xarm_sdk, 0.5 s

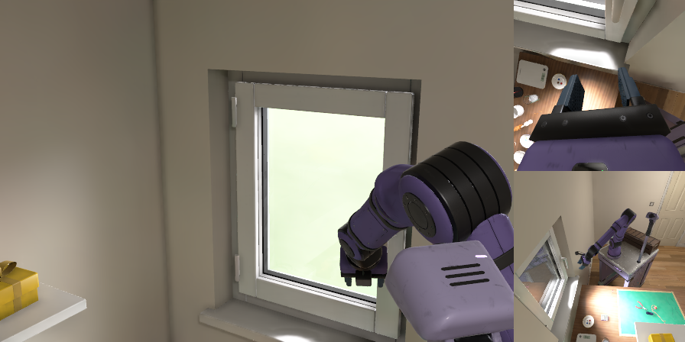R 811 32 1227, 59 -29 -76, -39 -92 5, 56. Camera -290 497 1780, 95 -19 -26, -20 -98 -1
arm.set_servo_cartesian([811.2, 32.0, 1227.2, 176.3, -40.8, -20.7])
arm.set_gripper_position(506)

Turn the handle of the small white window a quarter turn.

arm.set_servo_cartesian([813.2, 16.5, 1218.6, 180.1, -45.0, -43.3])
